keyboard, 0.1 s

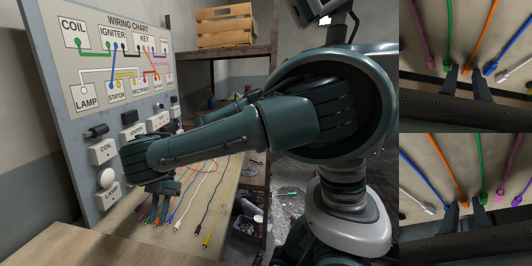R 23 453 1089, 18 82 54, -95 1 30, 25. L -162 455 517, -18 82 -54, 95 0 -31, 25. Base. Camera 471, -2 32 95, 100 6 0

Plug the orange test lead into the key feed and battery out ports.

-
